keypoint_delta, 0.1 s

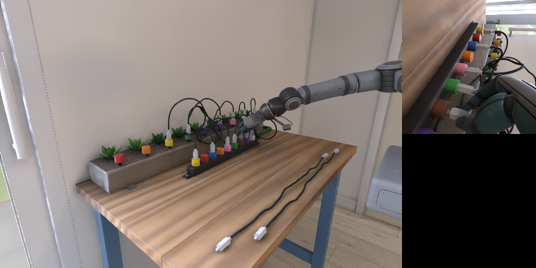R 155 275 886, -33 71 62, -89 -2 -45, 1, tips 12 30 104, 13 51 105, 6 38 52. Base. Camera 354, 0 30 95, 100 1 0

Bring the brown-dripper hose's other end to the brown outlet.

R502505501496500499504500503t507532482i507469482m500500500 B500500500
